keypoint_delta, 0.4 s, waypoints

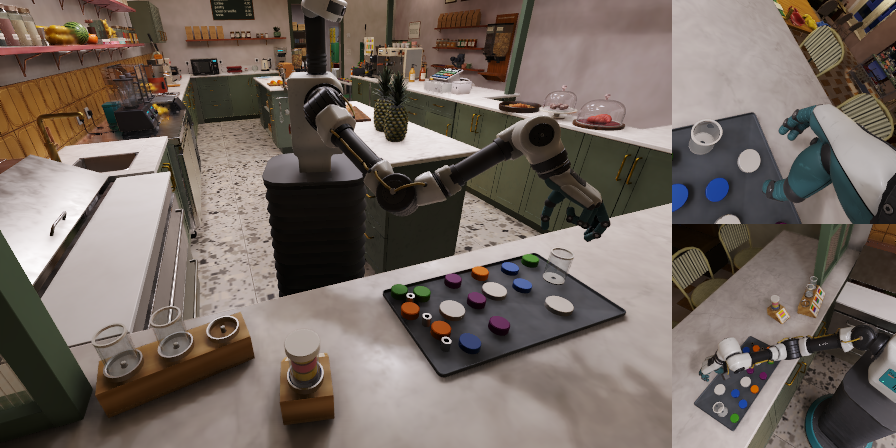R 494 376 638, 0 100 0, 84 0 -54, 65, tips 15 7 124, 24 86 126, 6 87 125, -10 41 66, -21 40 59. Base. Camera 580, -1 48 88, 100 2 0

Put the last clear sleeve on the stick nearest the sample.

R500500500500500500500500500t500500500m500500500r500500499l499500499 B500500513
